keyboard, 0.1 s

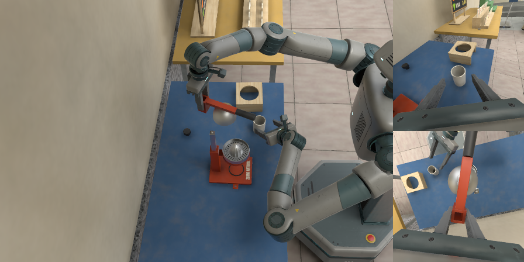R -92 1188 928, -1 100 0, -46 0 -89, 36. L 170 1472 992, -32 62 72, 91 0 41, 82. Base. Camera 1581, -8 83 56, 100 10 0

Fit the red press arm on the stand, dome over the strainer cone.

R> d5 f1 s16 q4 x9
